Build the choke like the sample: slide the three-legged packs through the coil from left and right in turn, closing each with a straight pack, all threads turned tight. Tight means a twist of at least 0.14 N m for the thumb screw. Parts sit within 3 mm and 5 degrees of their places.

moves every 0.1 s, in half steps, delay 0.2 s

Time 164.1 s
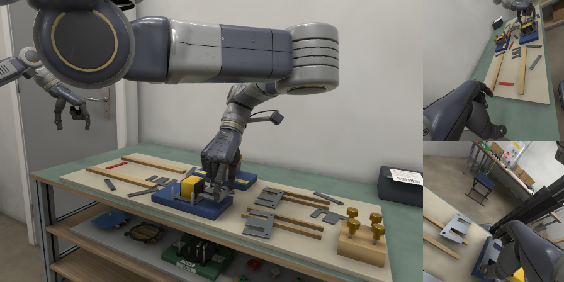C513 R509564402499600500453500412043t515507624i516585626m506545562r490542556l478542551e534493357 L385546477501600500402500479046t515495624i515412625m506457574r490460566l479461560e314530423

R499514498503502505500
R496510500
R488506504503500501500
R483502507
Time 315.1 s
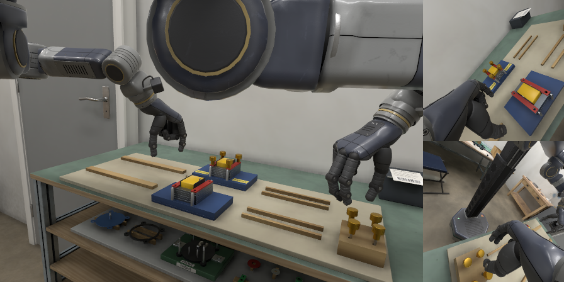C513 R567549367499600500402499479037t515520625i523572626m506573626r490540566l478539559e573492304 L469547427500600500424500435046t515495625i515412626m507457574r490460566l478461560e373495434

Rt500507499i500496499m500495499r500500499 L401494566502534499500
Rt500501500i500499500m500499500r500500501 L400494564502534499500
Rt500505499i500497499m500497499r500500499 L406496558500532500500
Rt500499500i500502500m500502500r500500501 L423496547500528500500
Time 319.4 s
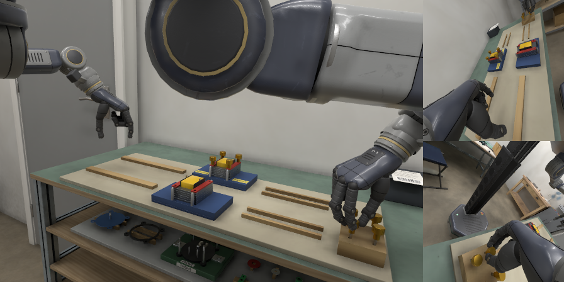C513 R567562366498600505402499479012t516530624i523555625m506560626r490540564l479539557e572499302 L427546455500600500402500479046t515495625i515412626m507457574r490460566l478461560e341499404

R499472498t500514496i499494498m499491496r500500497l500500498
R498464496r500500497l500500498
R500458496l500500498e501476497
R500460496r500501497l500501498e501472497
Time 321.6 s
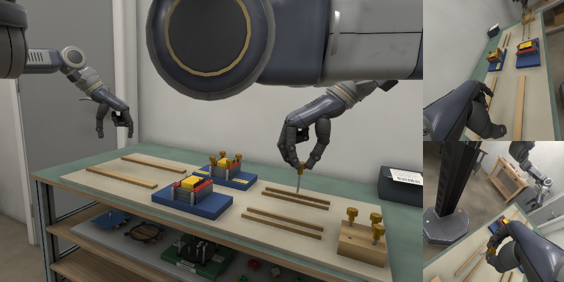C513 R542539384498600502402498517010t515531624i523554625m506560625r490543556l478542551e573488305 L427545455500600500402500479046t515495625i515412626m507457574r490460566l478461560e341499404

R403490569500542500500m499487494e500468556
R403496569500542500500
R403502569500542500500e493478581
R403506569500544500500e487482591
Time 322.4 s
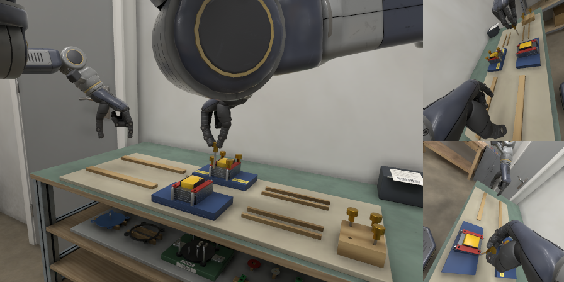C513 R500539415499600498432500573009t515533624i524553624m506560626r490543556l478542551e570476336 L427546455500600500402500479046t515495625i515412626m507457574r490460566l478461560e341499404

R463524529502518499500
R481516515502510499500
R494508506
Rt500512496i499498500m499489495
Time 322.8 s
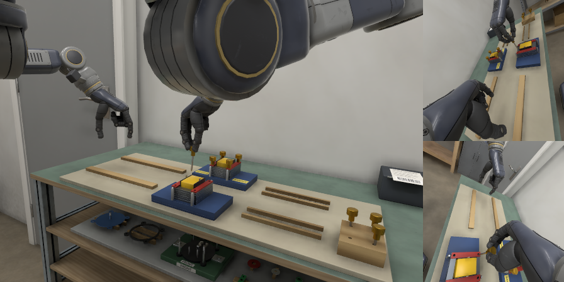C513 R487544423499600498446501584009t515532624i523553624m507560626r490543556l478542551e560468353 L427546455500600500402500479046t515495625i515412626m507457574r490460566l478461560e341499404

hold
Rt501513496
hold
hold
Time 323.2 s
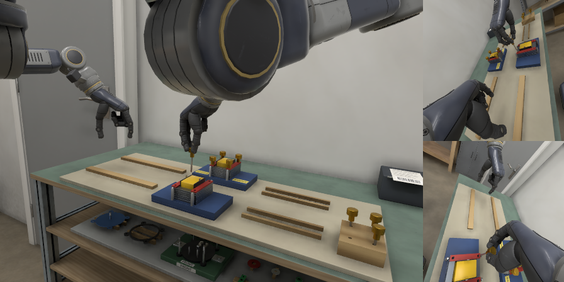C513 R487545424499600498447501585010t515532624i523553625m507560626r490543556l478542551e559468355 L427546455500600500402500479046t515495625i515412626m507457574r490460566l478461560e341499404

R503500496
R504500495
hold
hold
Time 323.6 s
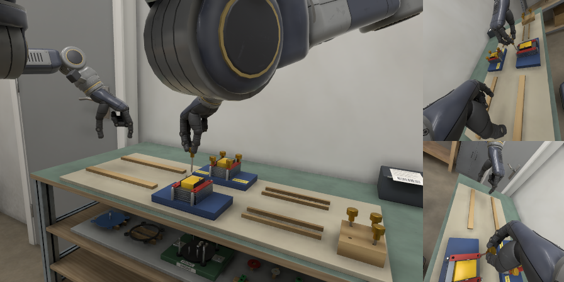C513 R487545424499600498447501585010t515532624i523554625m507560626r490543556l478542551e559468355 L427546455500600500402500479046t515495625i515412626m507457574r490460566l478461560e341499404

hold
R501500497
R501504497
R499506498
R498506496
R500508496
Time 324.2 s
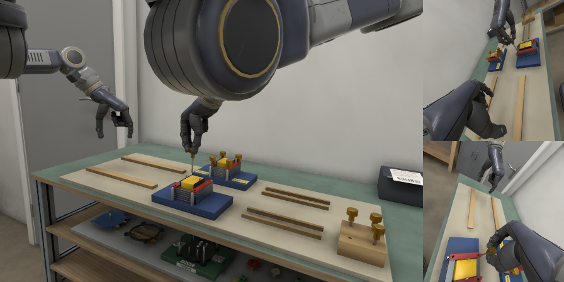C513 R488546424499600498447501585010t515532624i523554625m507560626r490543556l478542551e559468355 L427546455500600500402500479046t515495625i515412626m507457574r490460566l478461560e341499404

R500508496e497498504 L501498497
R501510497
R499510498
R501510497
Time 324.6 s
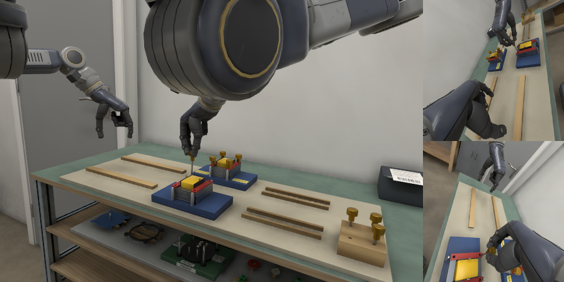C513 R487548424499600498447501585010t515532624i523554625m507560626r490543556l478542551e559468356 L427546455500600500402500479046t515495625i515412626m507457574r490460566l478461560e341499404

R501498497t501515495m499487494
R503498496t502516495
hold
Rt501516495i499496498
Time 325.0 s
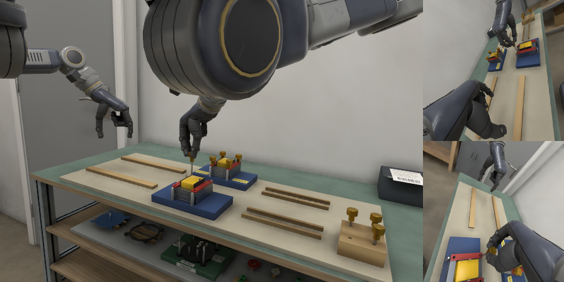C513 R487548424499600499447501585010t515532624i523554625m507560626r490543556l478542551e559469356 L427546455500600500402500479046t515495625i515412626m507457574r490460566l478461560e341499404

hold
hold
Rt500513496i500499499m499489494
R501496497
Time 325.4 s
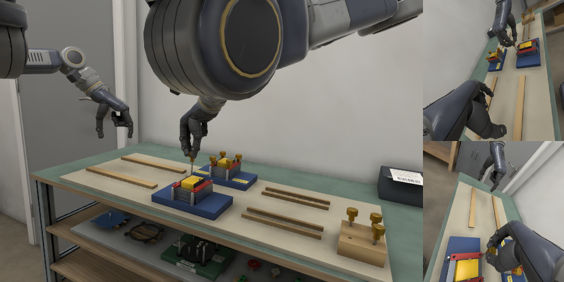C513 R487548424499600498447501585010t516532624i523554625m507560626r490543556l478542551e559469356 L427546455500600500402500479046t515495625i515412626m507457574r490460566l478461560e341499404

hold
R499496498
R498498496
R498502496
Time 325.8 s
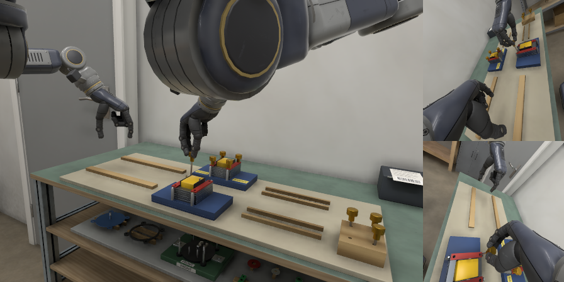C513 R487548424499600498447501585010t516532624i524554624m507560625r490543556l478542551e559469356 L427546455500600500402500479046t515495625i515412626m507457574r490460566l478461560e341499404

R499508498t500514496i499498500m499488495
R501510497t500515495
R501508497500502500500i499497499
R501508497m499487494
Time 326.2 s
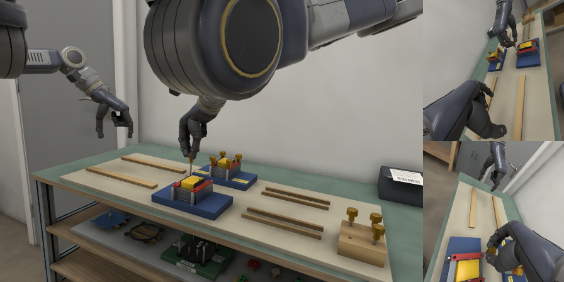C513 R487549424499600498447501585010t516532624i524554625m506560625r490543556l478542551e559469356 L427546455500600500402500479046t515495625i515412626m507457574r490460566l478461560e341499404

R501510497t500515495i499496499
R501510497
R501508497
R501508497
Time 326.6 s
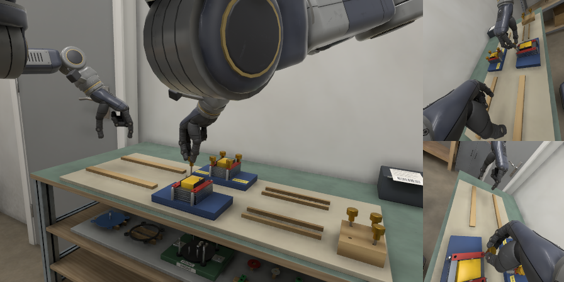C513 R487552424499600498447501585010t516532624i523554625m505560625r490543556l478542551e559470357 L427546455500600500402500479046t515495625i515412626m507457574r490460566l478461560e341499404

R501508497
R501510497
R501510497e499502503
R501508497e499500503
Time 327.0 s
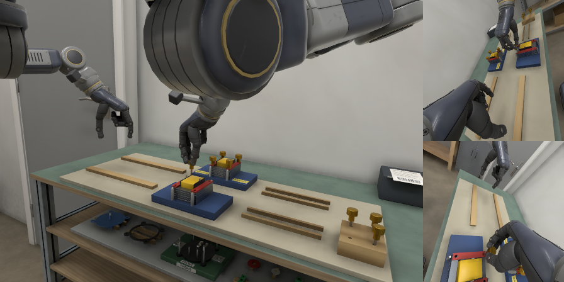C513 R487554424499600498447501585010t516532624i523554625m505560625r490543556l478542551e559472358 L427546455500600500402500479046t515495625i515412626m507457574r490460566l478461560e341499404

R501508497e501502502
R501510497
R501510497
R501508497
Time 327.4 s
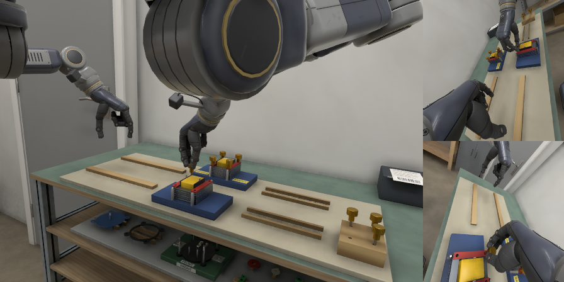C513 R487556424499600498447501585010t516532624i523554625m505560625r490543556l478542551e558472358 L427546455500600500402500479046t515495625i515412626m507457574r490460566l478461560e341499404

R499508498
Rt499516495
R502500499
R502500499t497521493i499495498m500488494
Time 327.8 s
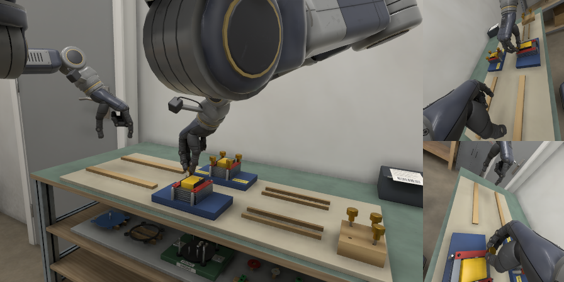C513 R487558423499600498447501585010t517531624i523554625m505558625r490543556l478542551e558474359 L427546455500600500402500479046t515495625i515412626m507457574r490460566l478461560e341499404

hold
Ri499496498
hold
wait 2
R504500500500524500500e504524503
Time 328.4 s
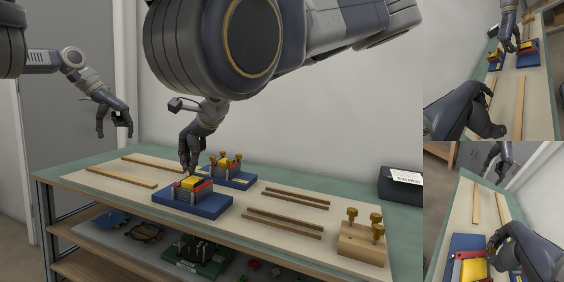C513 R487558423499600498447501585009t517532624i523554625m505558625r490543556l478542551e558474359 L427546455500600500402500479046t515495625i515412626m507457574r490460566l478461560e341499404

R504500500500548500500e507552505
R503500501500560500500t497520492e502558512
R503500501501572497500
R504500500501584497500
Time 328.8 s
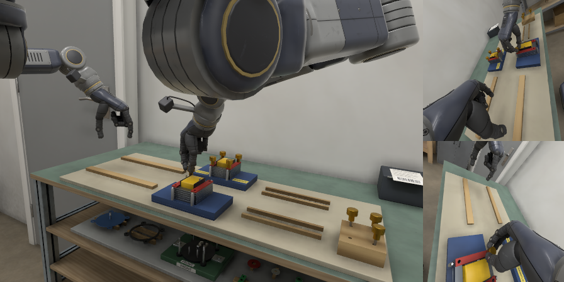C513 R487558423498600498469501595009t516532624i523554625m505558625r490543556l478542551e559479359 L427546455500600500402500479046t515495625i515412626m507457574r490460566l478461560e341499404

R504500500499590498500e445520563
R504498498499588498500t497516495i499497499m500490496
R503498496499556498500t499506498i500499499m500496498
Rt500499500i500501500m500501500
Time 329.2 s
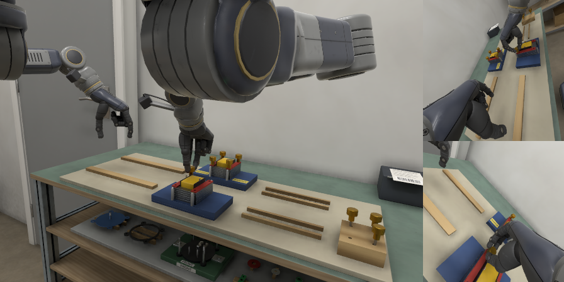C513 R487558424499600498531502595009t516532624i523554625m505559625r490543556l478542551e552486369 L427546455500600500402500479046t515495625i515412626m507457574r490460566l478461560e341499404

Rt501498500i500502500m500501500
R503500496500500500500t501497500i500503500m500502500
R504498498491502505500t500496500i500504500m500503500
R506496499482500509500t500495500i500511500m501506499r500500503l500499501e507494492
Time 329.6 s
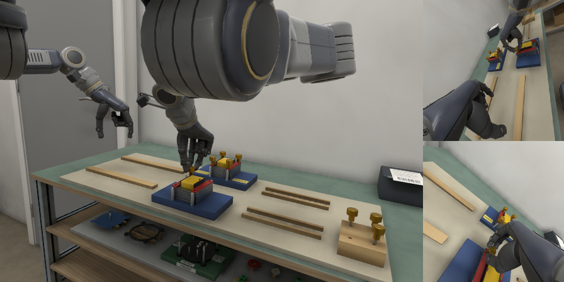C513 R487558424499600498546502589014t516530624i523556625m505561626r490543556l478542551e547488374 L427546455500600500402500479046t515495625i515412626m507457574r490460566l478461560e341499404

R508496503479500511500t499498500i500512500m501505500r500500504l501498505
R505494504481500510500i500508500r500496505l500498504
R496496509488500507500i500502500r500498505l501498506
R482498514r500500503
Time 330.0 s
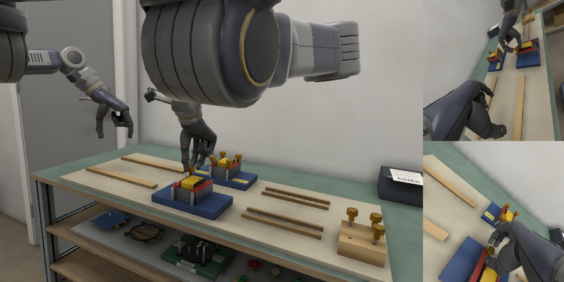C513 R488558424492599486546516587027t515526624i524568625m506567625r490543559l478540554e549488373 L427546455500600500402500479046t515495625i515412626m507457574r490460566l478461560e341499404

R472498506i500499501r500501503l501500504
R466498491r500500502l500500502
R481500476i500499500m501500500
R504500464r500499501e515494490
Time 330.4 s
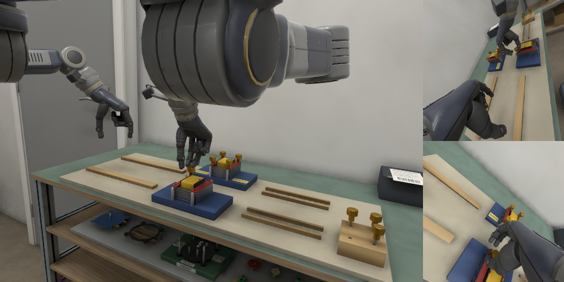C513 R483557426490598482546521586027t515526624i524568625m506567625r490541564l479539559e546489375 L427546455500600500402500479046t515495625i515412626m507457574r490460566l478461560e341499404

R530498462r500499501e530490475
R551502464m499497499e541496462
R560506473m497490497e541500462
R552504486m498488497e528498472
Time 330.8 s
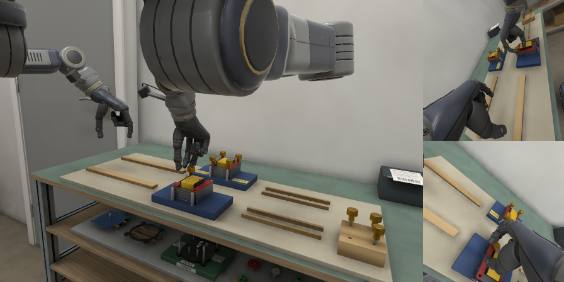C513 R485557421490598483545519587032t515526624i524567625m509578627r490540566l479539559e548488374 L427546456500600500402500479046t515495625i515412626m507457574r490460566l478461560e341498404

R525502509i498491499m499497499e504500495
R498500530i499497500m500500501e487502514
R470498536m500502501
R452500530i500501500
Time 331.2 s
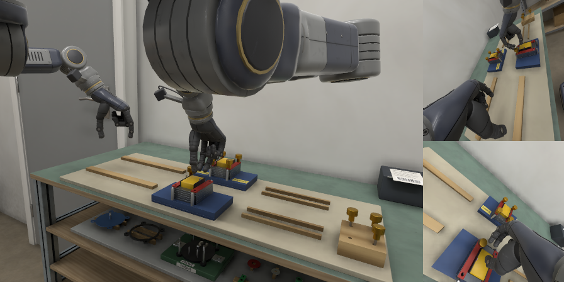C513 R493557421490598482546520586025t515526624i524567625m506566624r490540566l479539559e554488368 L428545455500600500402500479046t515495625i515412626m507457574r490460566l478461560e341498404

R453496514
R461498491500500500500
R482498474
R505500463e512494489
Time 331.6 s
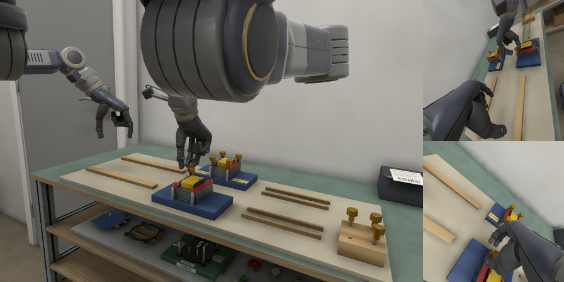C513 R483557426491598482546521586027t515526624i523567625m506567625r490540566l479539559e546489375 L427546455500600500402500479046t515495625i515412626m507457574r490460566l478461560e341499404

R531500464e530492475
R549502465m499496499e540496465
R558506472m498490498e538498464
R552506486m499488497e526500473
